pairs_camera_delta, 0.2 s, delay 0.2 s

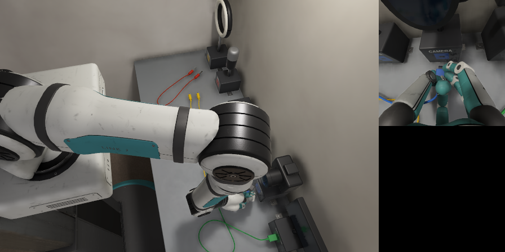R 209 240 891, 71 7 70, -38 88 30, 18, tips 0 17 121, 15 -5 147, 8 8 146, 13 -17 90, -16 -10 148. Base. Camera 936, 0 -50 -87

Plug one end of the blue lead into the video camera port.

position x=-14 y=+8 z=+2 rotation rx=-2.8 ry=+8.5 rz=+14.9 grip=-2 thumb thumb_x=+0 thumb_y=+4 thumb_z=-5 index index_x=+0 index_y=+0 index_z=+0 middle middle_x=-12 middle_y=-12 middle_z=-10 ring ring_x=+0 ring_y=+0 ring_z=+3 little little_x=+18 little_y=+10 little_z=-10 | base forward=+0 left=+0 turn_left=+0.0
